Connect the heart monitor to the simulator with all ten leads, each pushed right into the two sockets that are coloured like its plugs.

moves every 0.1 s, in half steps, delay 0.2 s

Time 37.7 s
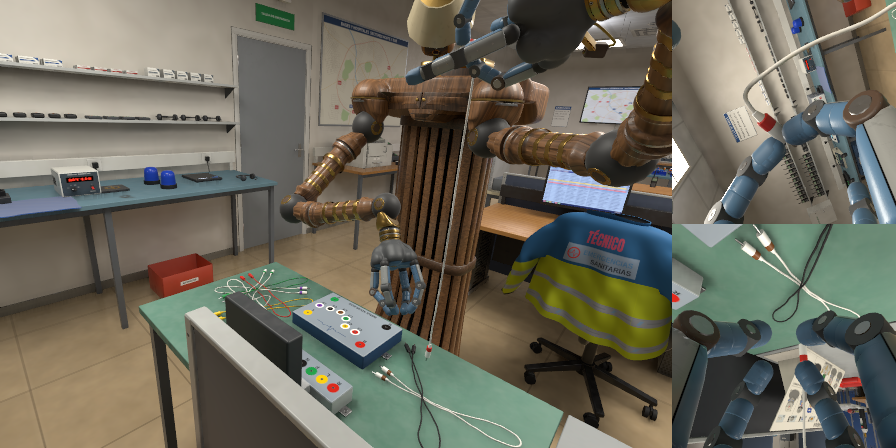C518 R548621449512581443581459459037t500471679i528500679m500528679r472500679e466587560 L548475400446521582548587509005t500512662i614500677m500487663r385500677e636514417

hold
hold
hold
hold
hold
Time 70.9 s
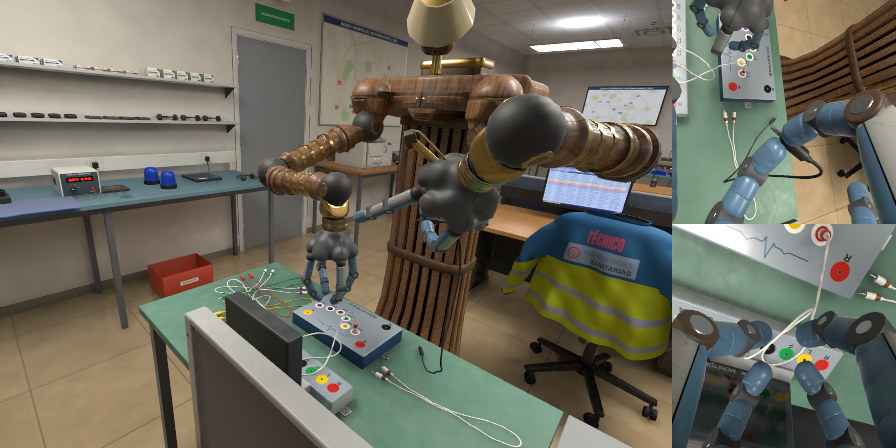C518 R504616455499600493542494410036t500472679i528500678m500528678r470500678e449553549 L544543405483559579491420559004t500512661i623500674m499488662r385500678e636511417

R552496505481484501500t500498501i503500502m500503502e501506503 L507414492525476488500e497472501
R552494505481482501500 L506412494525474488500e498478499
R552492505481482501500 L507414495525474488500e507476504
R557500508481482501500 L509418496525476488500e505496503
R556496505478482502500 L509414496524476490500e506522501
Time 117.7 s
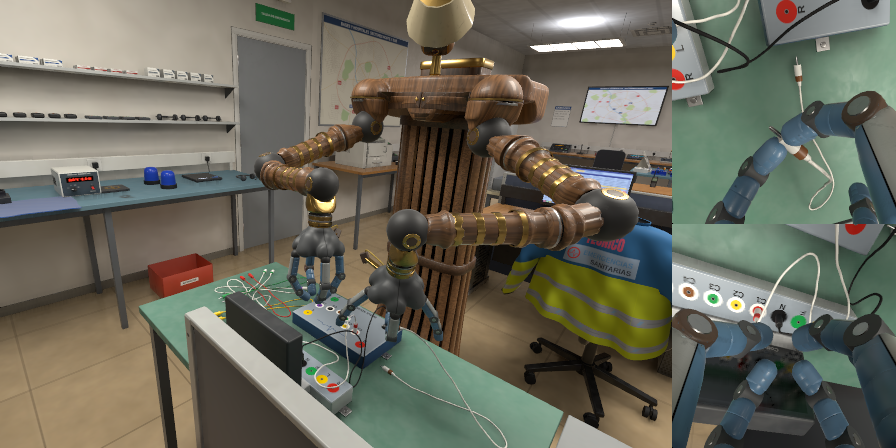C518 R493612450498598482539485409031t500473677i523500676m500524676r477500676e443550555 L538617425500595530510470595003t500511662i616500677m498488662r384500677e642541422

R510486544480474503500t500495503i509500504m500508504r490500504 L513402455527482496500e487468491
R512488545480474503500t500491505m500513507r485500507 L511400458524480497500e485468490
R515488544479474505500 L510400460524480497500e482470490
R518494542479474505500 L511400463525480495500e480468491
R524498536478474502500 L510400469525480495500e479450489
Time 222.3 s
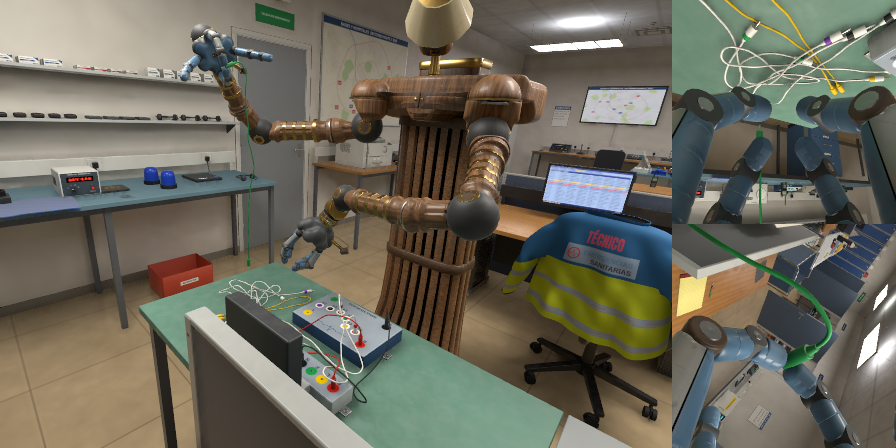C518 R421475515548539421493412452003t500490662i629500671m500513663r385500677e423523632 L470620516442581510545541421038t500529679i528500679m500471679r471500679e578550431

hold
hold
hold
hold
hold
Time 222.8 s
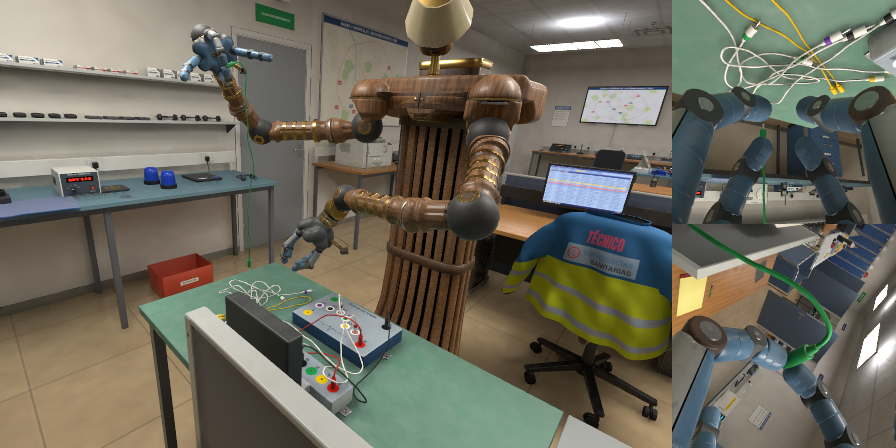C518 R421475515548539421493412452003t500490662i629500671m500513663r385500677e423523632 L470620516442581510545541421038t500529679i528500679m500471679r471500679e578550431

hold
hold
hold
hold
hold
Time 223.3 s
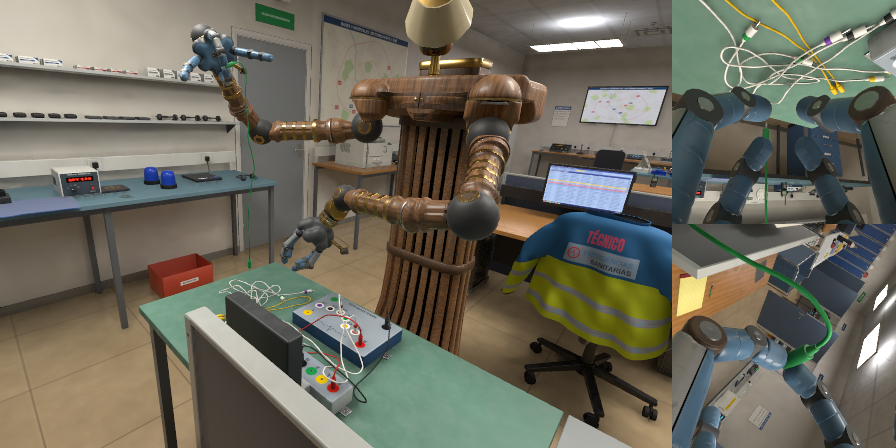C518 R421475515548539421493412452003t500490662i629500671m500513663r385500677e423523632 L470620516442581510545541421038t500529679i528500679m500471679r471500679e578550431

hold
hold
hold
hold
hold
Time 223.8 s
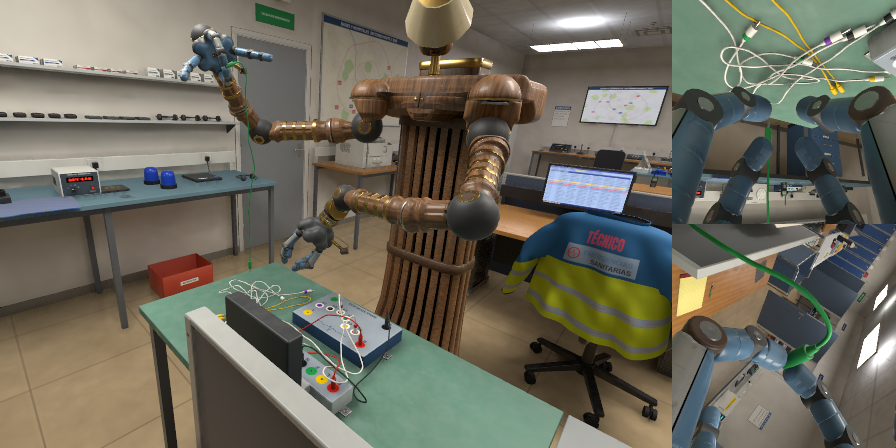C518 R421475515548539421493412452003t500490662i629500671m500513663r385500677e423523632 L470620516442581510545541421038t500529679i528500679m500471679r471500679e578550431

hold
hold
hold
hold
hold
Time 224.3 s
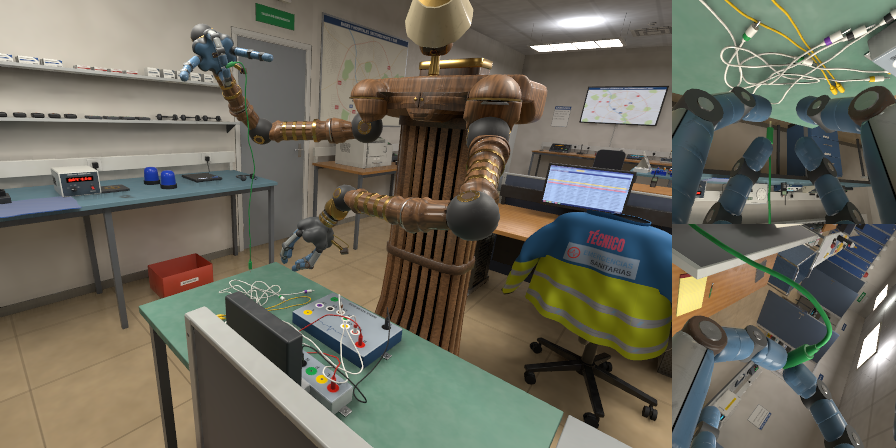C518 R421475515548539421493412452003t500490662i629500671m500513663r385500677e423523632 L470620516442581510545541421038t500529679i528500679m500471679r471500679e578550431

hold
hold
hold
hold
hold
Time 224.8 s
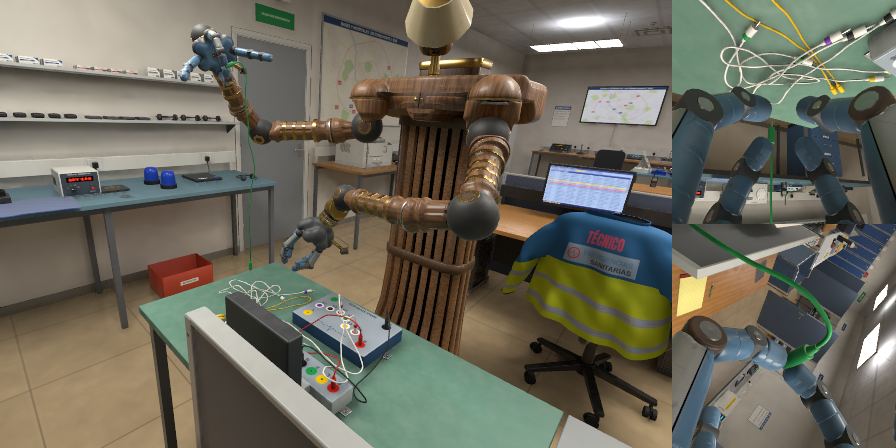C518 R421475515548539421493412452003t500490662i629500671m500513663r385500677e423523632 L470620516442581510545541421038t500529679i528500679m500471679r471500679e578550431

hold
hold
hold
hold
hold
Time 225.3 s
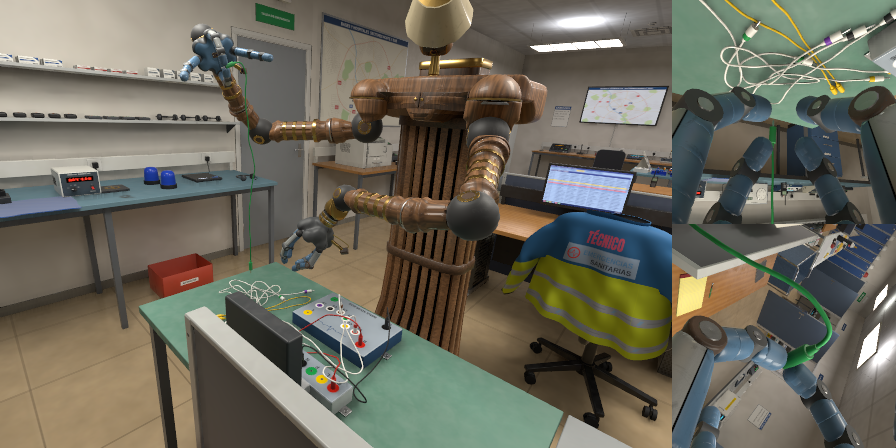C518 R421475515548539421493412452003t500490662i629500671m500513663r385500677e423523632 L470620516442581510545541421038t500529679i528500679m500471679r471500679e578550431

hold
hold
hold
hold
hold
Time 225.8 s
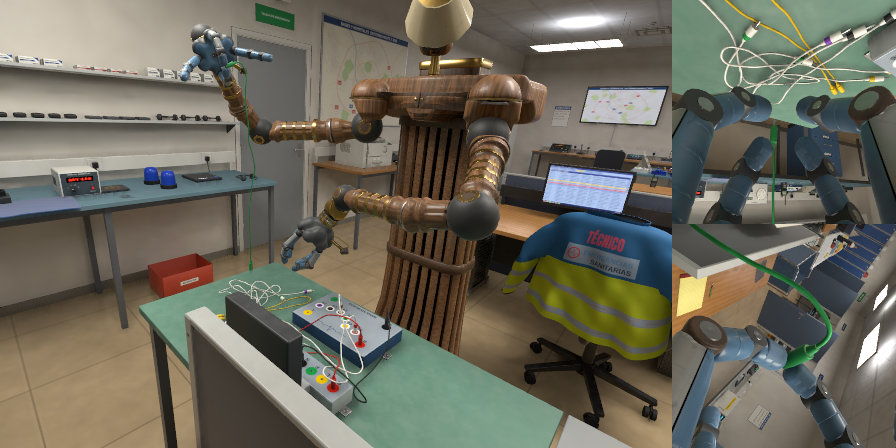C518 R421475515548539421493412452003t500490662i629500671m500513663r385500677e423523632 L470620516442581510545541421038t500529679i528500679m500471679r471500679e578550431

hold
L493506517499490502500t500502500i502500500m500498500r498500500
L482514533499480502500
L472518547500474500500
L469520549500470500500
L471522550499468502500
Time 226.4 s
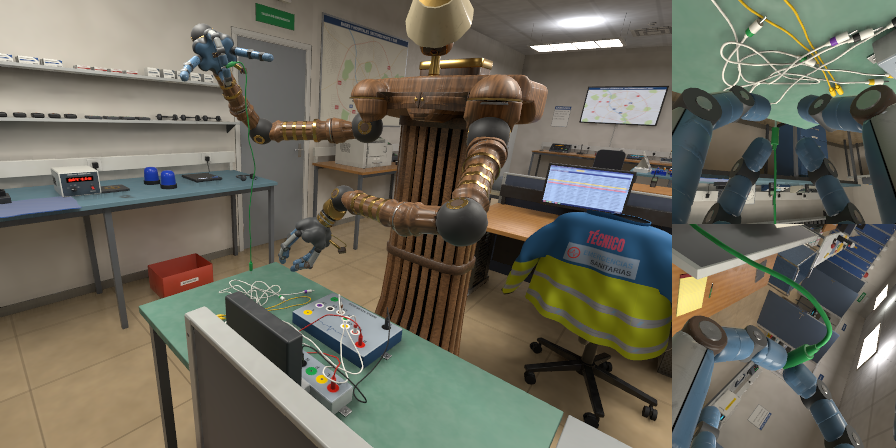C518 R421475515548539421493412452003t500490662i629500671m500513663r385500677e423523632 L466623522442581503554542427041t500530679i530500679m500470679r470500679e571558438

L469520549499468502500e436544572
L464518542499468502500e435534574
L457516533499468502500e440528572
Rt501515487m498476480 L455512516499472502500
L458504502499476502500
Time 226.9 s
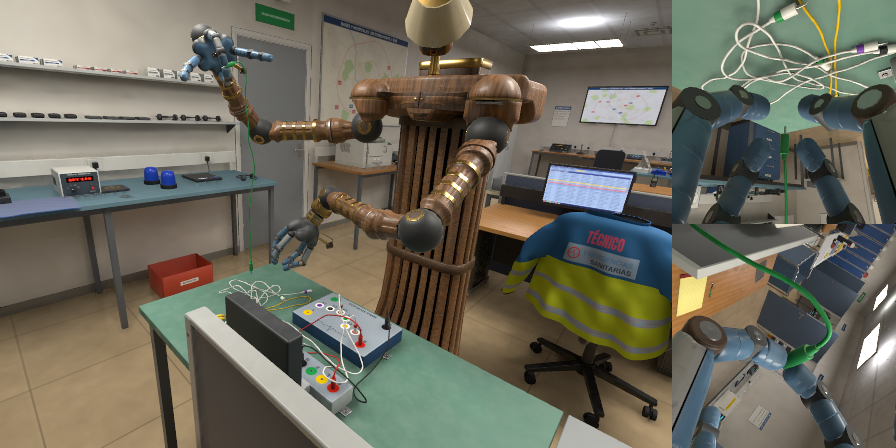C518 R421475515548539421493412452003t500490662i629500671m500513663r385500677e423523632 L456629533444581485573541446042t500531679i530500679m500469679r469500679e554569457

L477498497499486502500
L496498498
R507496499
hold
L502498501
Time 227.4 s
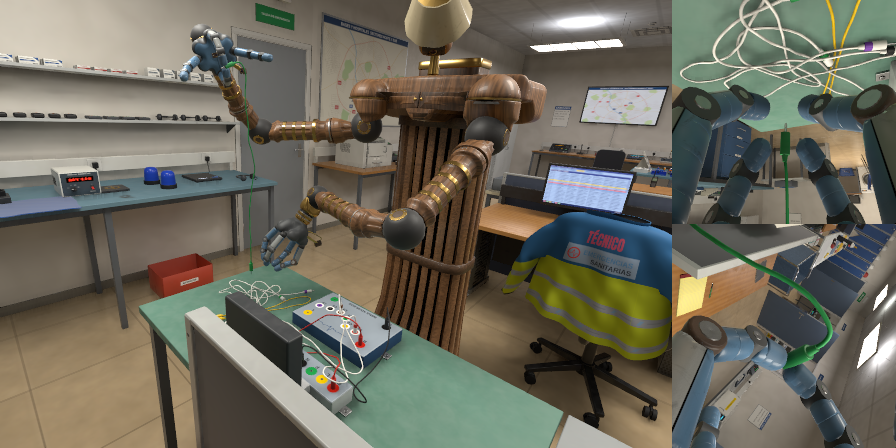C518 R421475515548539421493412452003t500490662i629500671m500513663r385500677e423523632 L450630532445581479579541455042t500531679i530500679m500469679r469500679e549571463

hold
L499498502
hold
hold
hold
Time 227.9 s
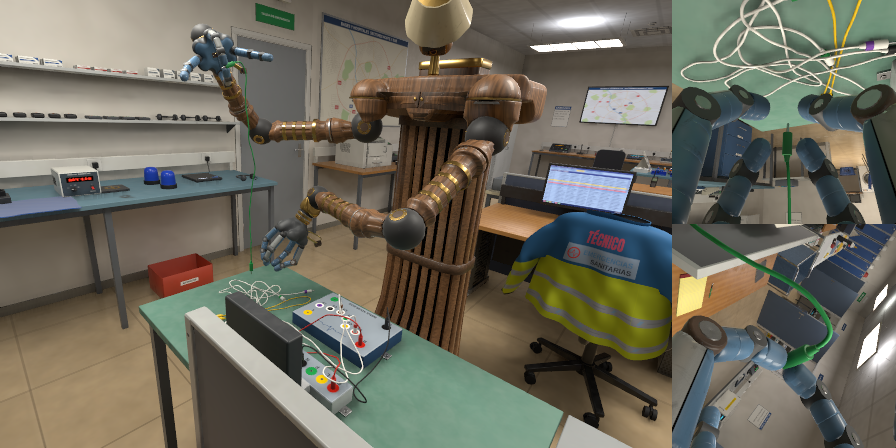C518 R421475515548539421493412452003t500490662i629500671m500513663r385500677e423523632 L449630533445581479579541454042t500531679i530500679m500469679r469500679e549571463

hold
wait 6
L486498488
L466498475498500499500
L451498469e479480505
L446498473t500497500i497500500m500502500r503500500e476478507
